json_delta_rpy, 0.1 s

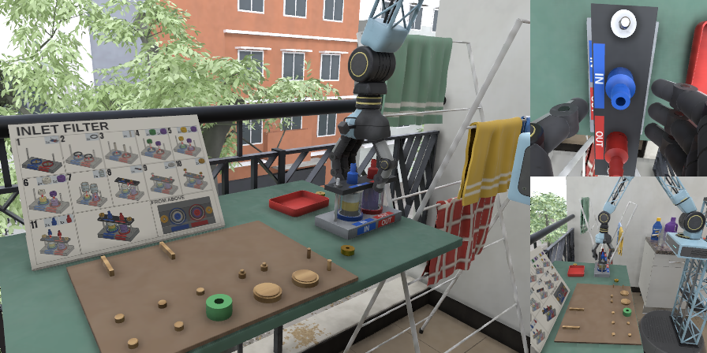R 634 12 121, -1 0 -100, 99 14 -1, 71, tips 0 -48 176, 30 46 178, 0 46 178, -30 46 178. Base. Camera -64 698 386, 83 -48 -27, -50 -87 2

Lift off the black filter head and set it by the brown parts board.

{"arm": {"grip": 0.44, "thumb": {"thumb_x": 0.0, "thumb_y": 3.2, "thumb_z": 0.0}, "index": {"index_x": 0.0, "index_y": -3.2, "index_z": 0.0}, "middle": {"middle_x": 0.0, "middle_y": -3.2, "middle_z": 0.0}, "ring": {"ring_x": 0.0, "ring_y": -3.2, "ring_z": 0.0}}}
